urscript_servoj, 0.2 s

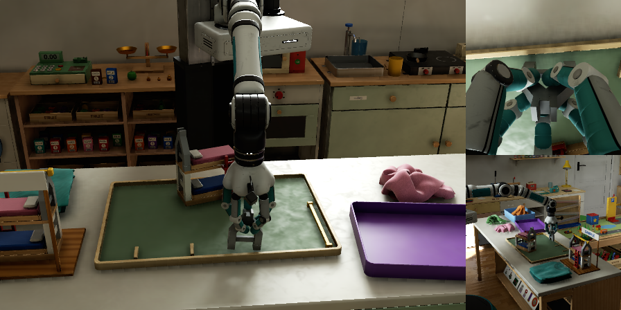R joints 23 80 36 0 64 144, 741 -287 77, 0 0 -100, -97 -22 0, 15, tips 0 -20 146, 14 -8 145, 5 15 145, -7 8 142, -19 -1 145. Torso joints 697. Base. Camera 1607 -716 703, -82 37 -43, 41 91 0
servoj([0.4004, 1.3886, 0.6299, 0.0017, 1.1159, 2.5160])
rq_move(231)
set_thumb([0.000, -0.020, 0.146])
set_index([0.014, -0.008, 0.145])
set_middle([0.005, 0.015, 0.145])
set_ring([-0.007, 0.008, 0.142])
set_little([-0.019, -0.001, 0.145])
set_torso([0.697])
set_base([0.000, 0.000, 0.0000])

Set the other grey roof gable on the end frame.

servoj([0.3998, 1.3309, 0.6687, 0.0015, 1.1349, 2.5168])
rq_move(254)
set_thumb([0.000, -0.012, 0.142])
set_index([0.011, 0.002, 0.141])
set_middle([0.009, 0.006, 0.142])
set_ring([-0.006, 0.005, 0.140])
set_little([-0.009, -0.010, 0.142])
